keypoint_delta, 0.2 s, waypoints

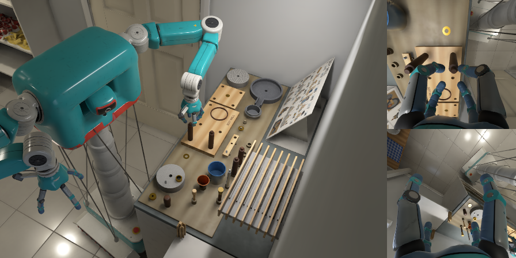R -384 906 525, 0 100 0, 61 0 79, 126, tips 0 -73 123, 72 0 123, 0 72 123, -72 0 123. L 2 1107 1004, 1 100 0, -95 0 -30, 37, tips 0 25 123, 25 0 123, 0 -26 123, -26 0 123. Base. Camera 1279, 1 76 65, 100 -1 0

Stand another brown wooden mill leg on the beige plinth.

R501500500500500499500500499 L566478463503500502494500499t500500500i500500500m500500500r501500500 B500500500
